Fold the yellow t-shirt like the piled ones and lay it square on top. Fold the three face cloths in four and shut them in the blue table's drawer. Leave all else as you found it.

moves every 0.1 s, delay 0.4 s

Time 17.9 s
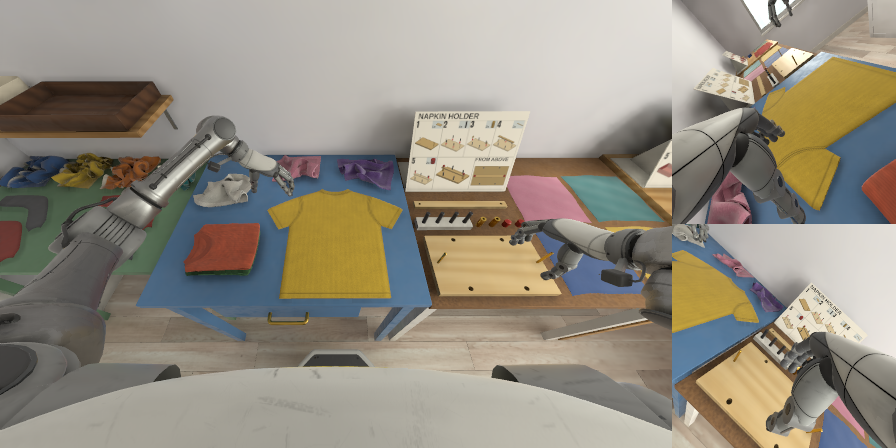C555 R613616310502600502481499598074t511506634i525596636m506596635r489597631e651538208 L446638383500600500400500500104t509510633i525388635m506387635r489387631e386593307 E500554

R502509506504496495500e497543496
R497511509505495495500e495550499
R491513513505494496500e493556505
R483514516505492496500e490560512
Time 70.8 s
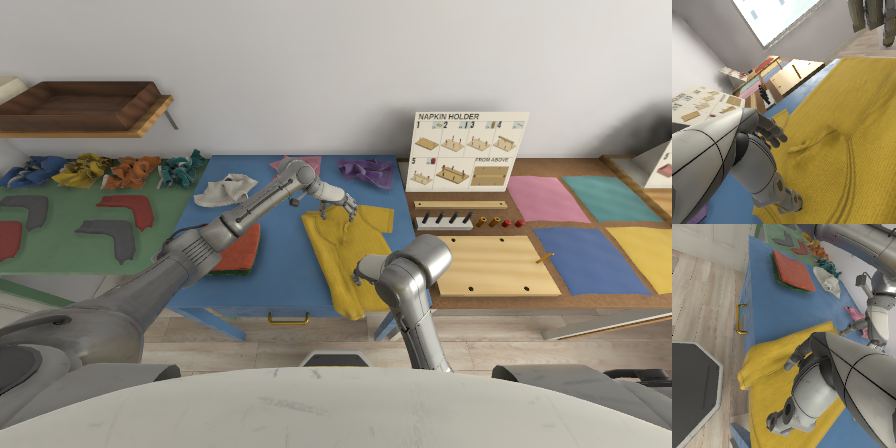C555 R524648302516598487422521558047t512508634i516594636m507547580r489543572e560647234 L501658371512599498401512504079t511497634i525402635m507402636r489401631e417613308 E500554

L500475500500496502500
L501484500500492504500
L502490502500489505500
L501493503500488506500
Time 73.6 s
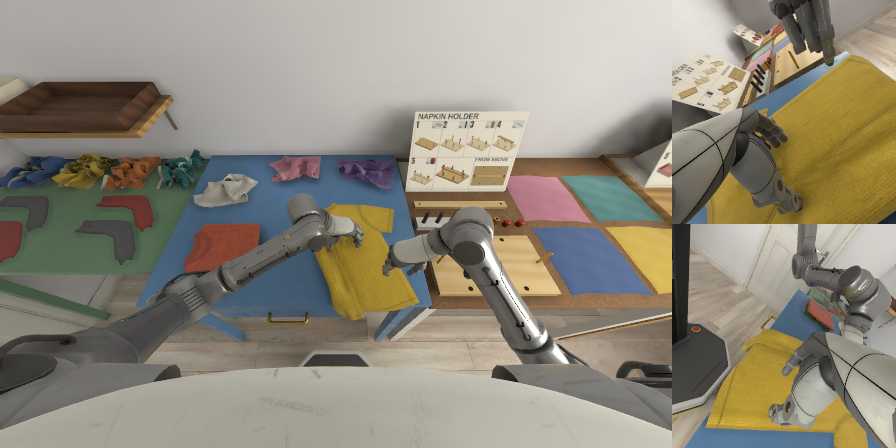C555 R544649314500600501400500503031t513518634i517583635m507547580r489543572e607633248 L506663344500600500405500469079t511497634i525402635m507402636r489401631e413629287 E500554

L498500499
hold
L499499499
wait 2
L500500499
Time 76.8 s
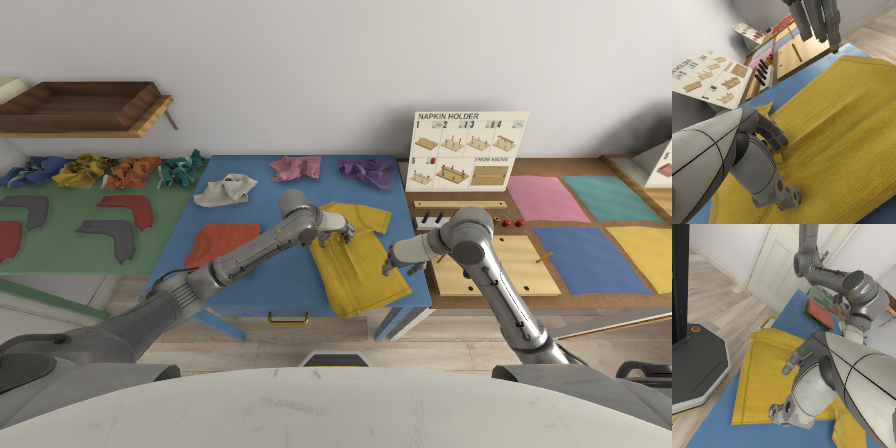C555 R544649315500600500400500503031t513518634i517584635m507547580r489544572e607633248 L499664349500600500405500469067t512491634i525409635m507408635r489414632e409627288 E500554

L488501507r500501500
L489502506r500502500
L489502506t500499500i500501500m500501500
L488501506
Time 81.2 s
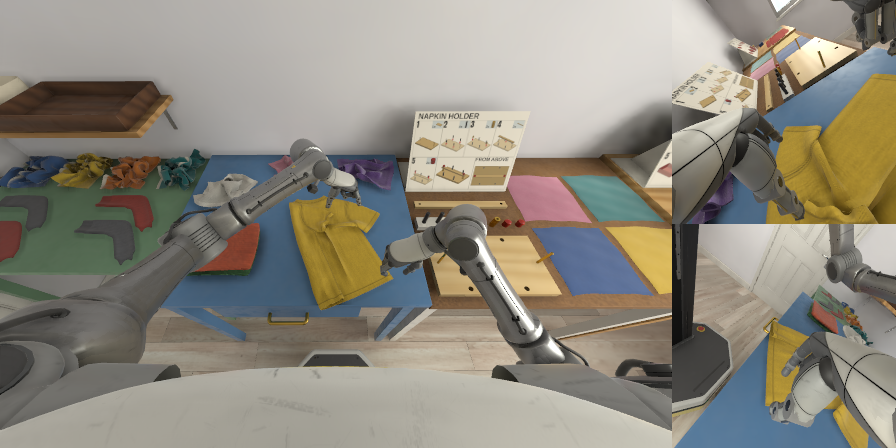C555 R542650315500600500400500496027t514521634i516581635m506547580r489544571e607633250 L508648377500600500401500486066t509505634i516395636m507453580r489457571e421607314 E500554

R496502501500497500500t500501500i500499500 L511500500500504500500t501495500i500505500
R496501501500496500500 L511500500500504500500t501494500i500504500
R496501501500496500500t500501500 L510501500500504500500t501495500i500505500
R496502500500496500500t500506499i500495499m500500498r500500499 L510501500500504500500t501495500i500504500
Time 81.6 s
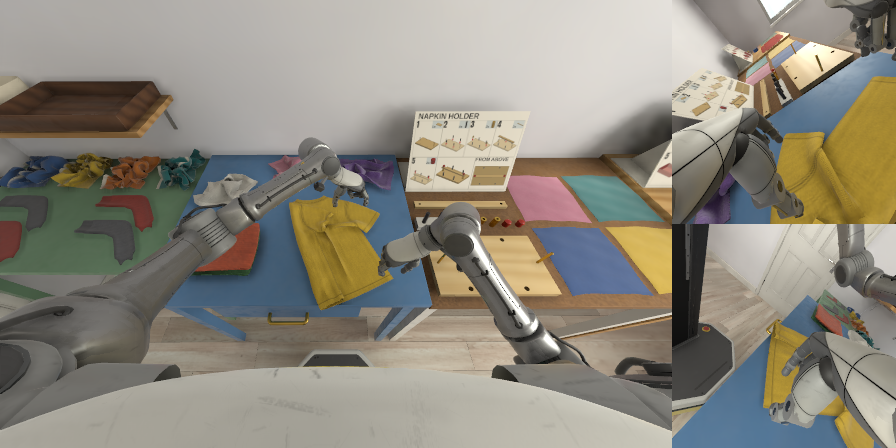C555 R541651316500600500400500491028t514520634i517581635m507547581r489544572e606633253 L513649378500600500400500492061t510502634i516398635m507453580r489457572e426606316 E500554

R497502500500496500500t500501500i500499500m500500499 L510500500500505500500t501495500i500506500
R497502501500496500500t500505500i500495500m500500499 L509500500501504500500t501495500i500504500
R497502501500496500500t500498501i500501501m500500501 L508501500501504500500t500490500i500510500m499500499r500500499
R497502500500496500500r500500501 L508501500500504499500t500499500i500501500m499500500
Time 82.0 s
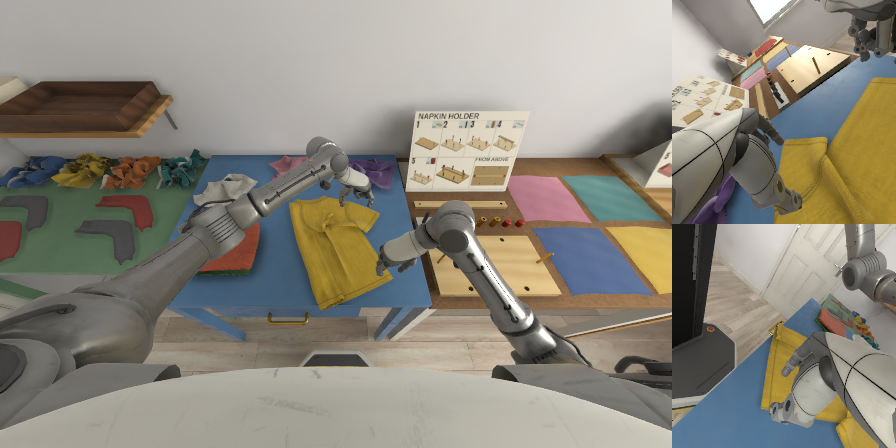C555 R539652317500600500401500485027t514521634i517581635m507547581r489544572e606632255 L518650378500600499400500498051t511495634i516404635m507453580r489457572e431604318 E500554

R497502500500496500500t500498500 L507500500500504499500t500498500i500503500
R498502500500497500500 L506500500500504500500t500497500i500501500
R498502500500497500500i499499500 L506501499500504500500t501489499i501513499m500500499r500500499
R498502499500496500500 L506502499500504500500t500501500i500501500m501500500r500500501
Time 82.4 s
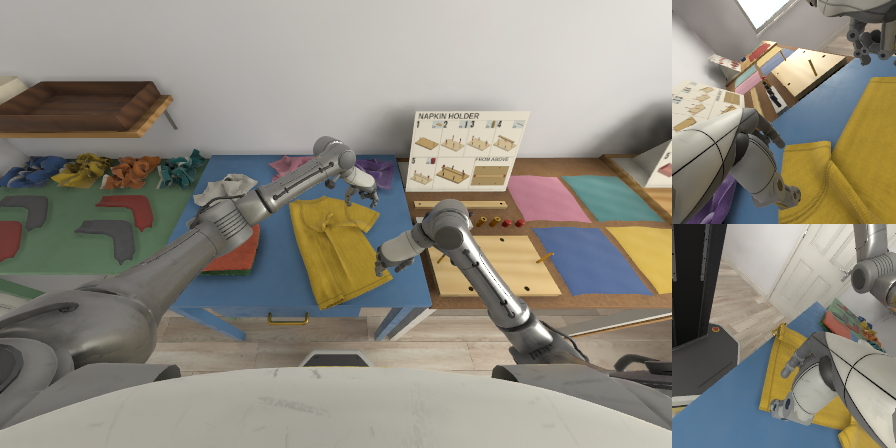C555 R538653317500600500402500479023t514524634i517578636m507547580r489544571e606632257 L522650379500600500400500504039t512487634i516412635m507453580r489457571e436602320 E500554

R497504499500496500500t500503500i500497500r500500499 L507503500500504500500t500501500i500501500r500500501
R497507500500496500500t500501500i500498500 L510507500500504500500t500500501i499500501m500500501
R497509500501495500500t500502500i500498500 L512511500500505500500t501494500i500505500
R497510500501495500500 L512514500501505500500t501496500i500505500
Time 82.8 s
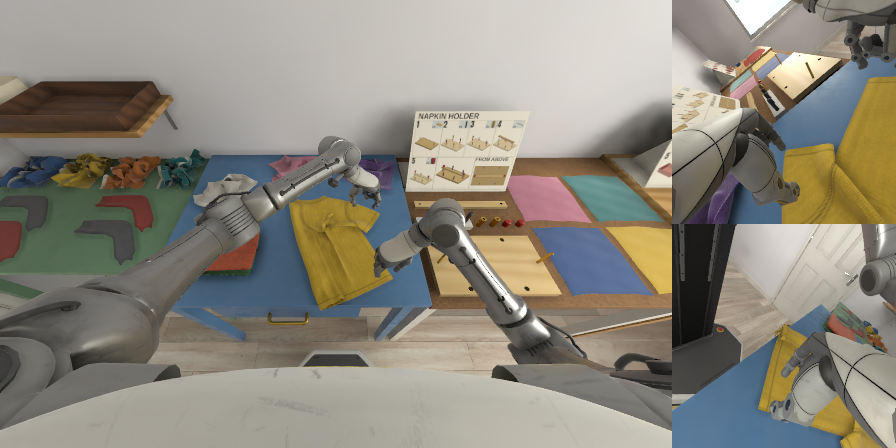C555 R538655318500600499403500474024t514523634i516579636m507547580r489544572e606632259 L526651379500600499401500510030t513482634i517419635m506453580r489457570e440600321 E500554

R497510500500496500500t500502500i500498499e495502502 L509516500501504500500t501496500i500506500
R498510499500496500500t500504500i500494499e494502502 L505519499500504500500t501497500
R498508499500496500500t500501500i500499500r500500501 L502516499500503500500
R499504499t500502500i500498500 Lt501496500
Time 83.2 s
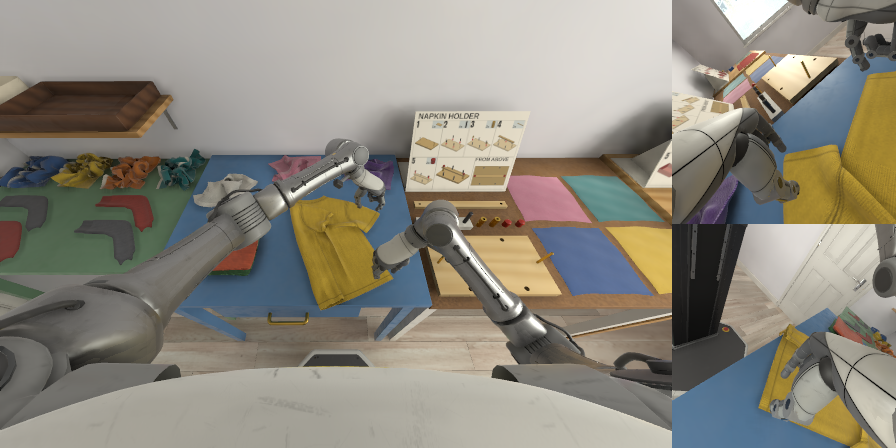C555 R537658318500600500405500467022t514524634i516577636m507547580r489544571e605631260 L530655379500600499402500517029t513481634i516419636m507453580r489457572e447598322 E500554

Rt500499500i500502500 L500500499t501496500
Lt500498500i500504499
R499499499 Lt500492498i501512497m500500497r500500497
Lt500500501i500501500m500500499r501500500
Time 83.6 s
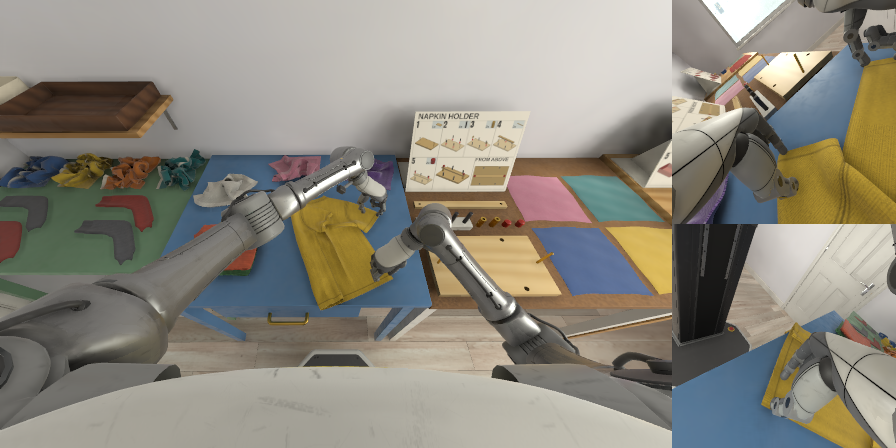C555 R536663318500600500407500462018t515527634i516574635m507547580r489544571e604632261 L533663380500600499402500522024t514478634i516424636m507453580r489457572e455597321 E500554

Lt500500501i499497501m500500501r500500501
R498500499 Lm500500502r500500501
hold
L499499498i500499500
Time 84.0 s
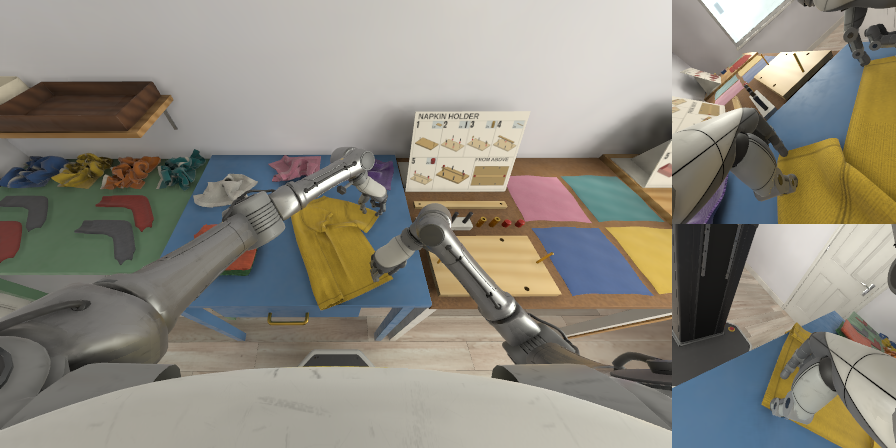C555 R536663318500600500407500462019t515526634i517575635m507547580r489544572e604632261 L533663380500600499402500522014t515472633i517431634m507453579r489457570e456597321 E500554

hold
hold
R499501499 L499501499
R499503499 L499503499
R499503499 L499503499
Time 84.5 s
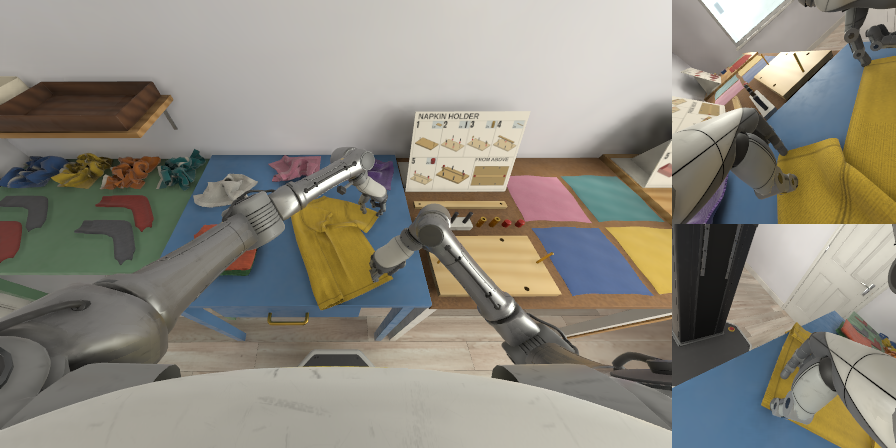C555 R536663318500600500407500462019t515526634i517575635m507547580r489544572e603632261 L533663380500600499402500522019t514474635i516425636m507453580r489457571e455597321 E500554

hold
L498500499500501500500
Lt500500499
hold
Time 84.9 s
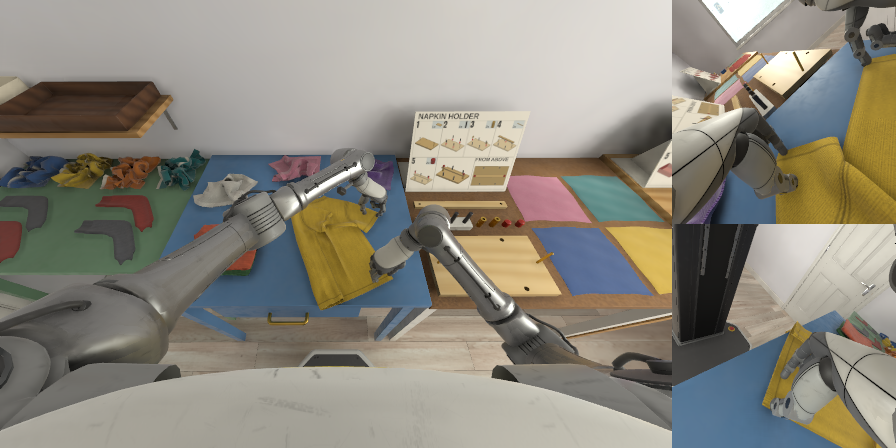C555 R536664318500600500407500462019t515526634i517575635m507547580r489544572e603632260 L533664380500600499402500522019t514474635i516425636m507453580r489457571e456598321 E500554

L499500498t500500499
hold
R499500500
R499501499 Lt500500501
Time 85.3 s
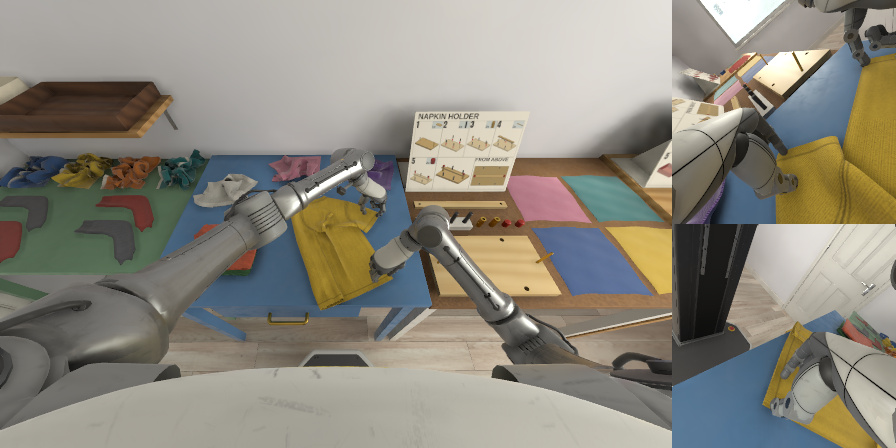C555 R536664318500600500407500462019t515526634i517575635m507547580r489544572e603632260 L533664380500600499403500523019t515474634i516425636m507453580r489457571e457597321 E500554

hold
R500500499i499500501 L498501499
Rt500502500 L499501499t500498500i499501500
R501501500t500503500i500499500 Lt500495499i500504499
R501501500t501511498i501491498m500500498r500500498 L500501498t501489498i501510498m500500497r500500498
R502501501t501516496i502484496m500500496r500500497 L501501498t501484496i502516496r500500497
Rt501517495i502483495r500500497 L502501498t501485496i502515496m500500496r500500497
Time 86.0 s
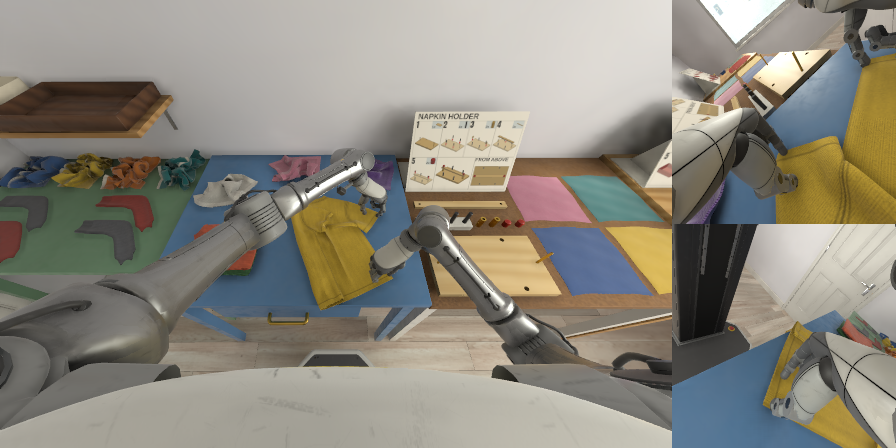C555 R536664318500600500407500462019t515526634i516575636m507547580r489544572e603632260 L533664380500600499403500523019t515474635i516425636m507453580r489457571e457597322 E500554

R502500500t501512497i502488497m500500497r500500497 L502500498t501489497i502511497m500500497r500500497
Rt500507498m500500497r500500497 L502499497t500493498i501506498m500500497r500500497
R501500500t499505499i500495499m500500497r500500497 L501499497t500493498m500500497r500500497
R502500500t500506498i501494498m500500497r500500497 L501500498t500493498i501506499m500500497r500499497
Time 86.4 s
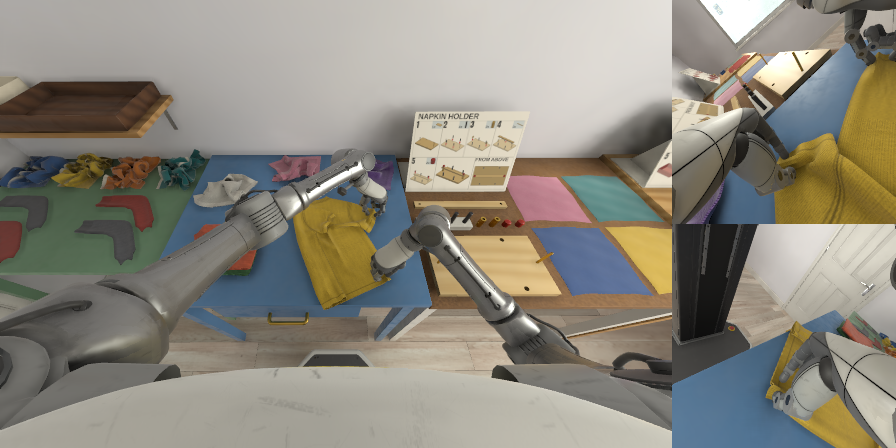C555 R537664319500600500407500462001t517538632i517565633m507547577r489544570e604632260 L534664380500600499403500523001t517462632i518437633m507453578r489457569e457597321 E500554

R502500500t500507498i501493498m500500497r500501497 L501500498t500493498m500500497r500499497
R502500500t500507498m500500497r500501497 L502500498t500492498i501507498m500500497r500499497
R502501500t500508498m500500497r500501497 L501501498t500490497i501508497m500500497r500499497
R502501500t500508498i501492498m500500497r500501497 L501501498t501490497m500500497
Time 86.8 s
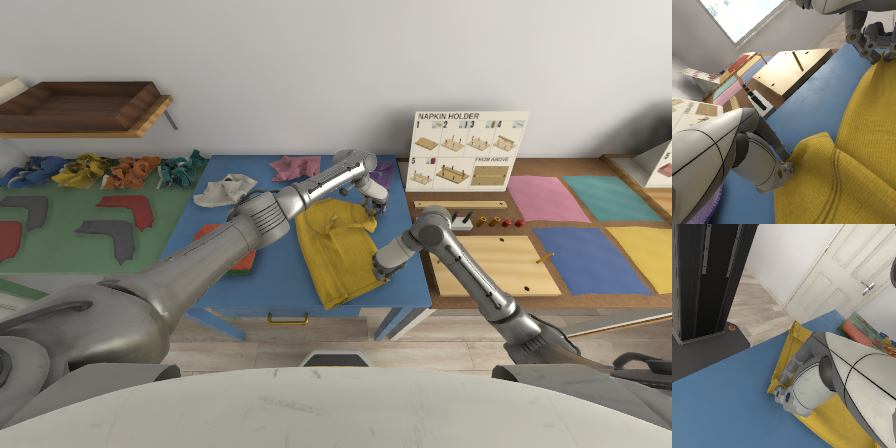C555 R537665319500600500407500462000t518543631i518560632m507547574r489544566e604632260 L535665379500600499403500523000t517458631i518441632m507453574r489457565e458597321 E500554

Rt500508497i501491497m500501498 L501501498t500490497m500499498r500499499
R501501500t500509497m500501498r500501499 L501501498t500490497m500499498r500498499
R501501500t500510497i501490497m500501499r500501499 Lt500490497
R501501500t500510497 Lt500489497i501509497m500499499
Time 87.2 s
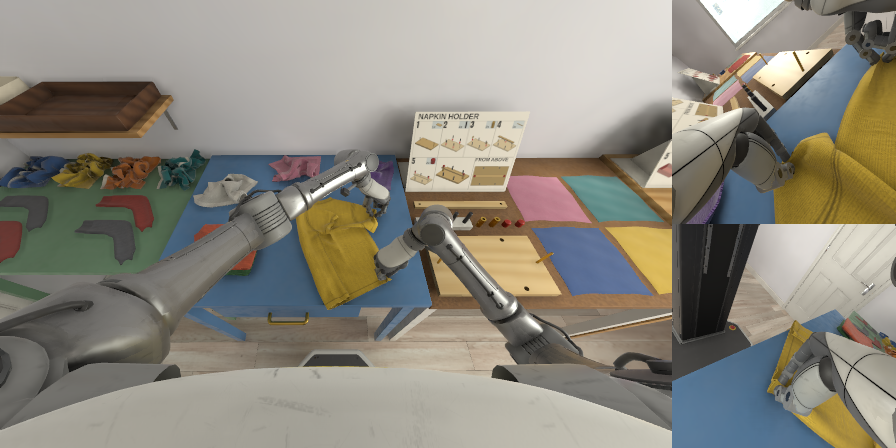C555 R539665319500600500407500462000t518544631i518560633m507547570r489545562e605632260 L536665379500600499403500523000t517459632i518442633m507453570r489455561e460597321 E500554

Rt500510497 Lt500489497
R500501500t501511496i502489496 L499500499t500489497
Rt501511496 Lt501488496
Rt501511496 Lt501488496i502510496
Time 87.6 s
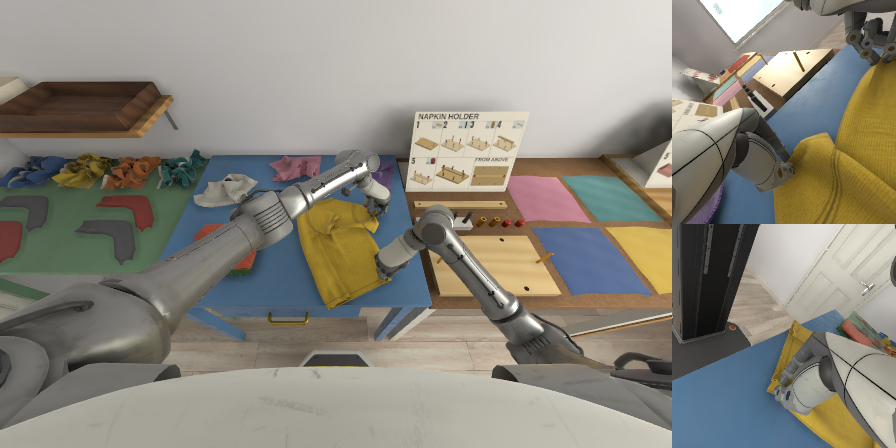C555 R539665319500600500407500462000t518544632i518560633m507548568r489546560e605632261 L536665379500600499403500523000t517458632i518442633m507452568r489453560e460597321 E500554

Rt501511496 L499501498t501488496
Rt501511496 Lt501488496
Rt501511496 Lt501488496
Rt501511496 Lt500488496i501511496
Rt501511496 Lt500488496
Rt501511496 Lt501488496
Rt501511496 Lt501487496i502511496
Rt501511496 Lt501487496
Rt501511496 Lt501487496
Rt501511496 Lt501487495
Rt501511496 Lt501487495i502512495
Rt501511496 Lt501487495
Rt501511496 Lt501487495
Rt501511496 Lt501487495
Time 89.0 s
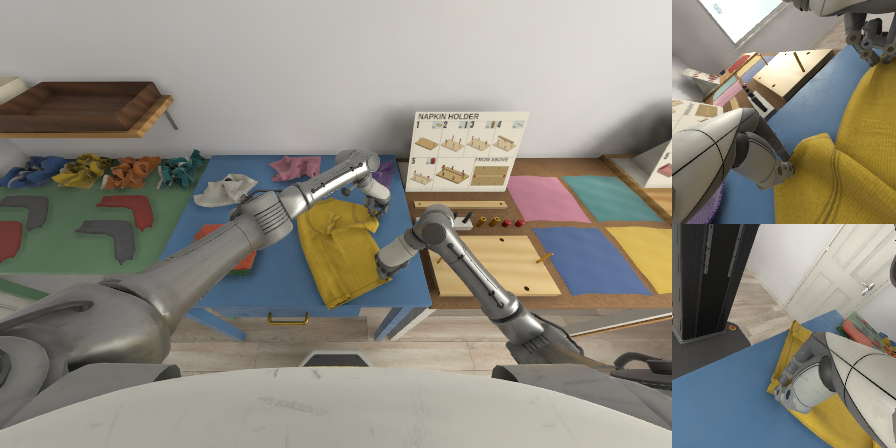C555 R539664320500600500407500462000t518544632i518560634m507548568r489546560e605631261 L536664379500600499403500523000t517458633i518442634m507451567r489453560e460597321 E500554

Rt501511496 Lt501487495
Rt501511496 Lt501487495
Rt501511496 Lt501487495
Rt501511496 Lt501487495
Rt501511496 Lt501487496
Rt501511496 Lt501487496
Rt501511496 Lt501487496
Rt501511496 Lt501487495
Rt501511496 Lt501487495
Rt501511496 Lt501487495
Rt501511496 Lt501487495
Rt501511496 Lt501487495
R500499498500501499500t501511496 L499499501501498499500t501487495
R500496497t501511496 L498496503503496498500t501487495
R500495496500502500500t501511496 L497495505504494498500t501487495
R499495495501503500500t501511496 L497495507504492497500t501487495
R500497494t501511496 L497496508504492496500t501487495
R500498494500502500500t501511496 L496497508504493497500t501487495
R500499494500502500500t501511496 L497497509504493497500t501487495
R500499494500502500500t501511496 L497498508504494497500t501487495
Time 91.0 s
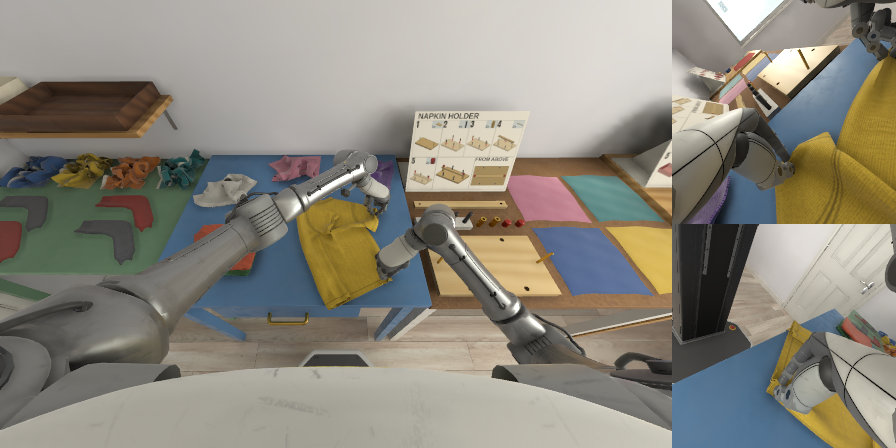C555 R539663319500600500407500464000t518544632i518560634m507548568r489546560e605631259 L536663381501600503402501518000t517458633i518442634m507451567r489453560e456599320 E500554

R501499494500502500500t501511496 L496499508503495497500t501487495
R500499494500502500500t501511496 L496498509503495498500t501487495
R500499494500502499500t501511496 L496499509503495498500t501487495
R500499495t501511496 L496499508503495498500t501487495
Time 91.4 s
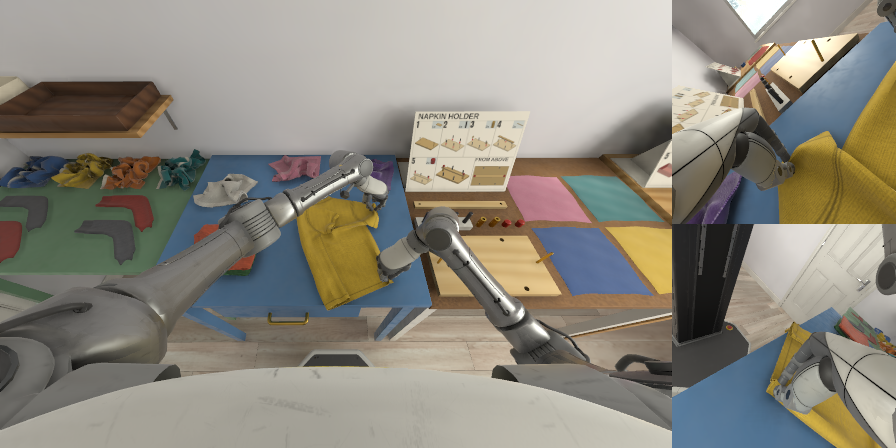C555 R540663317500600500406500467000t518544632i518560634m507548568r489546560e606632257 L536662385505600508400505507000t517458633i518442634m507451567r489453560e452602319 E500554

R500499496500501500500t501511496 L497499506502496498500t501487495
Rt501511496 Lt501487496
Rt501511496 Lt501487496
Rt501511496 L500499498501500500500t501487495
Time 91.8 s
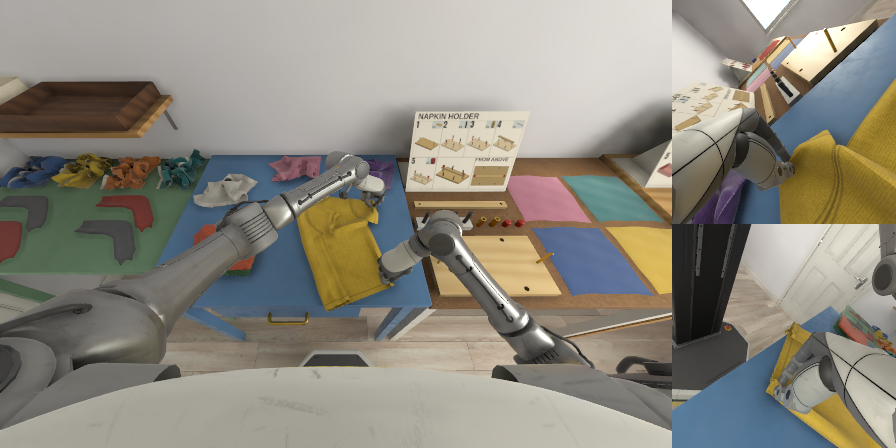C555 R540663314501600500405501470000t518544632i518560634m507548568r489546560e607632254 L534662389508599513400508500000t517458633i518442634m507451567r489453560e450603318 E500554

Rt501511496 Lt501487495
Rt501511496 Lt501487495
Rt501511496 L499498499t501487495
R499497499500500499500t501511496 L497494501499500499500t501487495
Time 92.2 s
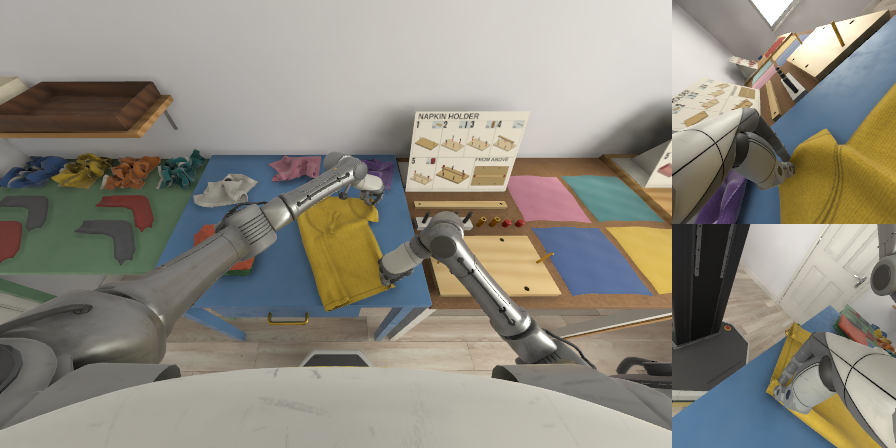C555 R540663314500600500404500471000t518544632i518560634m507548568r489546560e607632253 L534662391509598515401510496000t517458633i518442634m507451567r489453560e450604318 E500554

R498495498501500497500t501511496 L495487503498498498500t501487495
R498494498502500496500t501511496 L492484503498497498500t501487495
R498494498502500496500t501511496 L491483501498498498500t501487495
R497494497501500496500t501511496 L490484500498498497500t501487495
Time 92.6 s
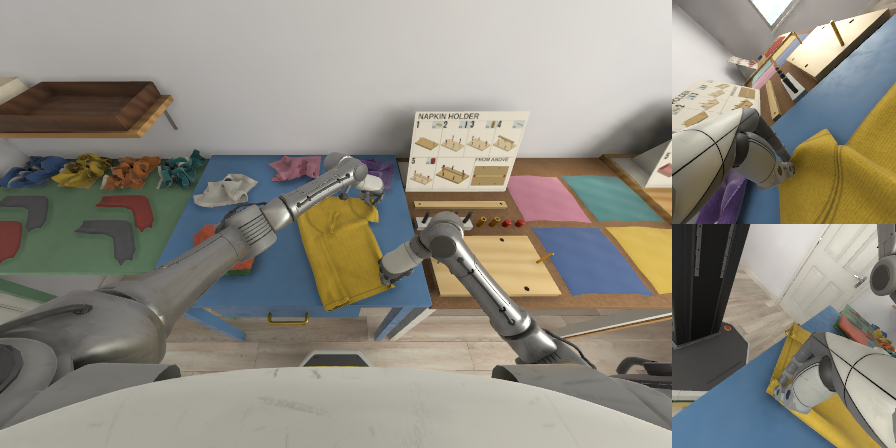C555 R540663314500600500404500471000t518544632i518560634m507548568r489546560e607632253 L534662391509598515401510496000t517458633i518442634m507451567r489453560e450604318 E500554

R496494498501500495500t501511496 L490484499498497496500t501487495
R495495498502500495500t501511496 L488485497499496496500t501487495
R495495497502499495500t501511496e501497510 L487485496499496496500t501487495
R494495497502500495500t501511496e504495513 L487486495498496495500t501487495
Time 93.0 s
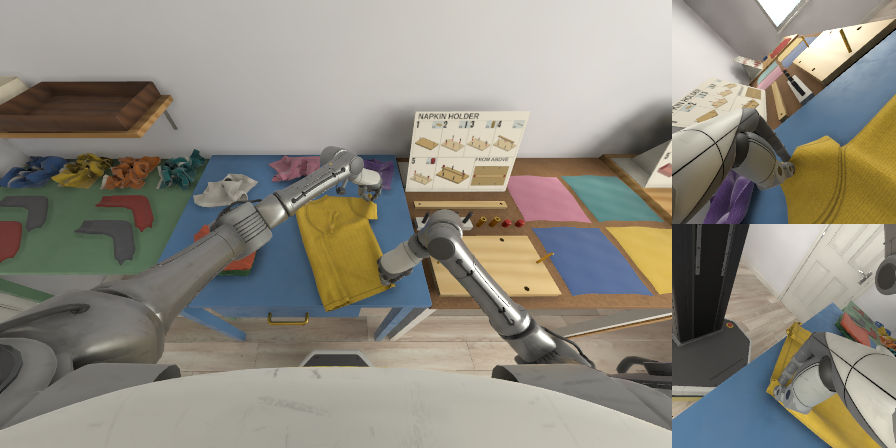C555 R540660313505600502404505471000t518544632i518560634m507548568r489546560e607632254 L532657393511599513401512493000t517458633i518442634m507451567r489453560e447603319 E500554

R494495498502500495500t501511496e504494515 L487487496498496495500t501487495
R493496497502500495500t501511496e500496513 L485489495498496496500t501487495
R493497497502500494500t501511496 L484489495499497496500t501487495
R492497497501500494500t501511496 L483491494499497495500t501487495
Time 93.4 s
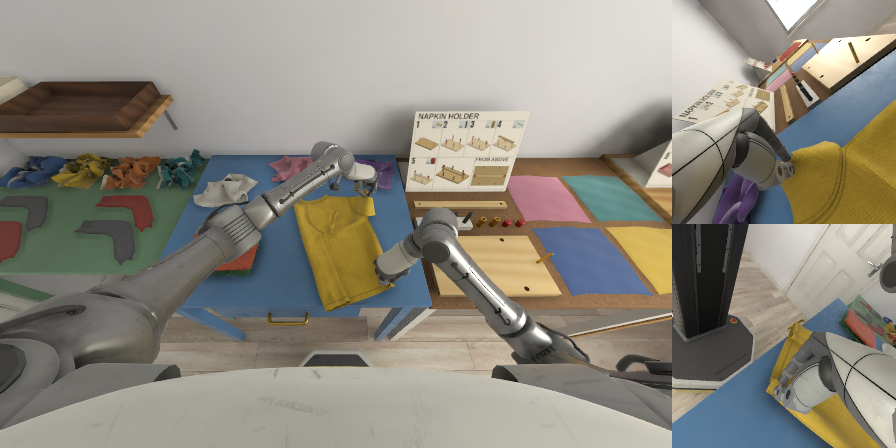C555 R539659313512599504405513471000t518544632i518560634m507548568r489546560e607631257 L527650392516598512402517488000t517458633i518442634m507451567r489453560e440605318 E500554

R492497497501500494500t501511496e498496514 L483493494499496495500t501487495
R493498497502500495500t501511496e501494515 L483493494499496496500t501487495
R494498497502500495500t501511496e501494515 L483494494499497496500t501487495
R493499497502500495500t501511496e499495515 L483495493499497496500t501487495
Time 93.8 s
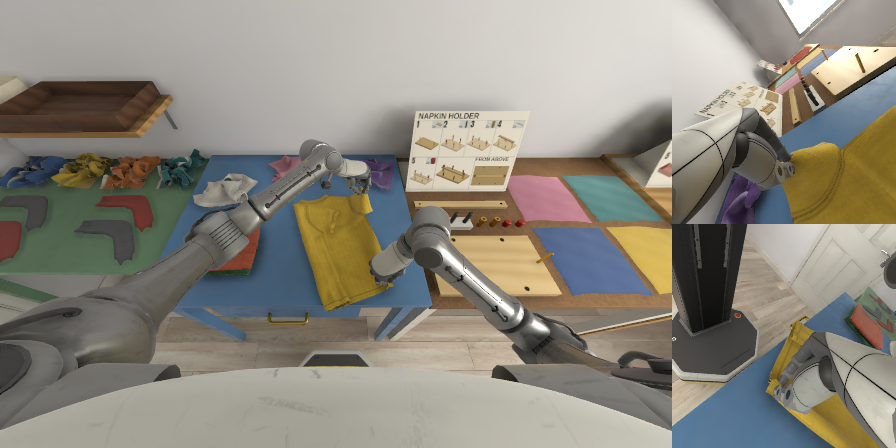C555 R537657312520598507407521471000t518544632i518560634m507548568r489546560e607630262 L522645390522597510404523482000t517458633i518442634m507451567r489453560e432608315 E500554

R492498497502500495500t501511496e498494516 L483495494499497496500t501487495
R493499497502500495500t501511496e498494515 L482497493499496496500t501487495
R493499497502500495500t501511496e497494516 L482498494499496496500t501487495
R493500497501500495500t501511496e496495516 L482500493499496495500t501487495
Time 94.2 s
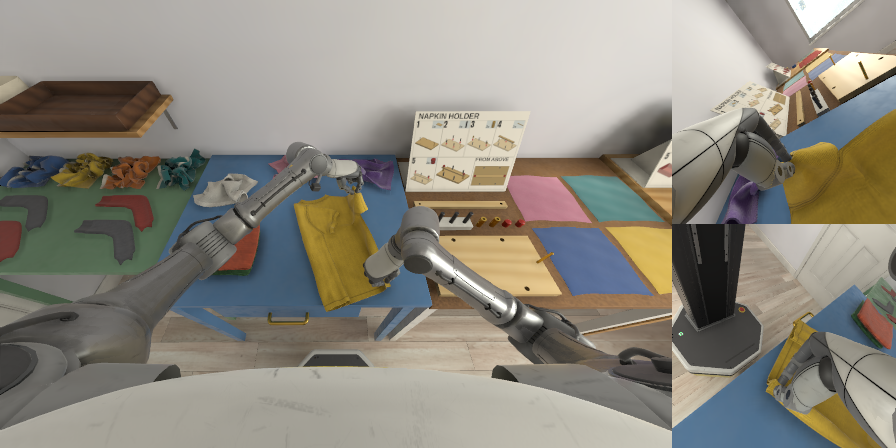C555 R534656311528596509409529472000t518544632i518560634m507548568r489546560e607628268 L515643388527596510407529476000t517458633i518442634m507451567r489453560e425612311 E500554

R493500497501500494500t501511496e495495516 L482502493499496495500t501487495
R494501497502500494500t501511496e494495516 L483503494499496495500t501487495
R494501497502500495500t501511496e495495515 L483504494500496495500t501487495
R494501497502500495500t501511496e494494516 L483506494500496495500t501487495
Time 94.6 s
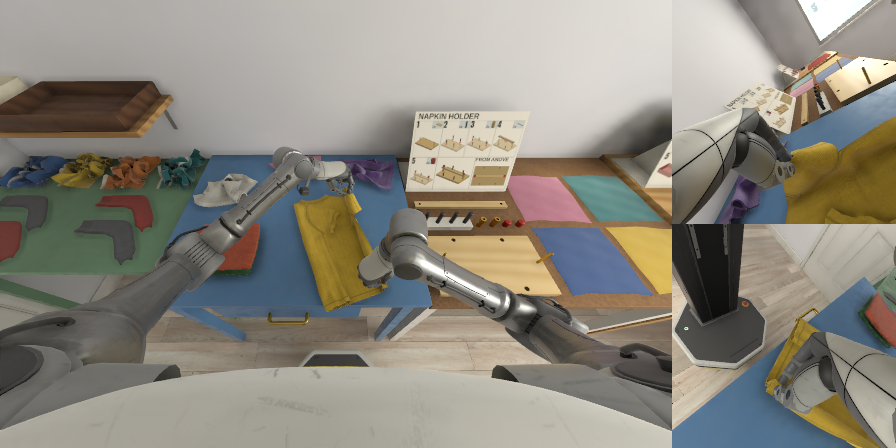C555 R532656311535593512411537473000t518544632i518560634m507548568r489546560e607626274 L508641386532594511411534471000t517458633i518442634m507451567r489453560e418616306 E500554

R494501497502500494500t501511496e493494516 L484507493499497496500t501487495
R494502497502500494500t501511496e492495515 L485507494499497496500t501487495
R494503497502500494500t501511496e492495515 L484507494500496495500t501487495
R494503497502500494500t501511496e491494516 L484509494500496495500t501487495
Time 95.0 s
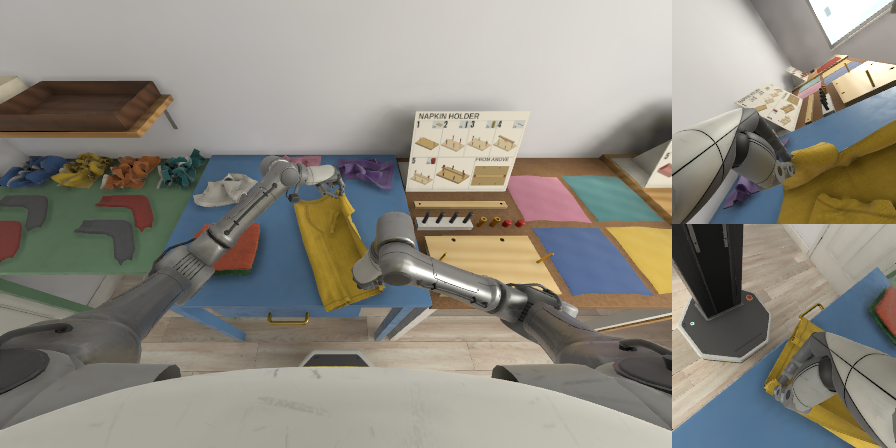C555 R530656310543589514415545474000t518544632i518560634m507548568r489546560e605624280 L501643384538591512415540465000t517458633i518442634m507451567r489453560e412620299 E500554

R495502498502500494500t501511496e491494516 L485509494499496496500t501487495
R495502498502500494500t501511496e490494515 L486510494499497496500t501487495
R495503497502500494500t501511496e490495514 L488511495500497496500t501487495
R495504497502500494500t501511496e490494514 L488512495500497496500t501487495
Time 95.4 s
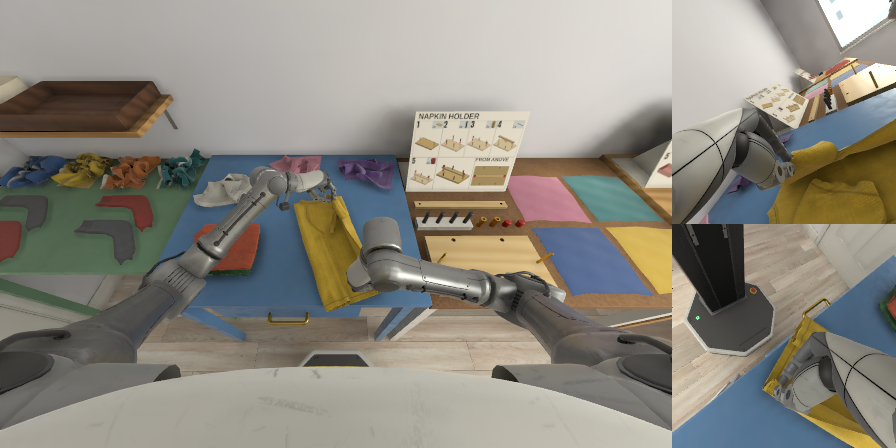C555 R527657309551585516419553475000t518544632i518560634m507548568r489546560e601622286 L494646382544589514420545461000t517458633i518442634m507451567r489453560e408623292 E500554

R496504498502500494500t501511496e490494514 L488513495499497496500t501487495
R496504498502500494500t501511496e490494514 L489513496499497496500t501487495
R497504498501500495500t501511496e490494513 L490514496499497496500t501487495
R498502498501500496500t501511496e493496509 L493509497t501487495
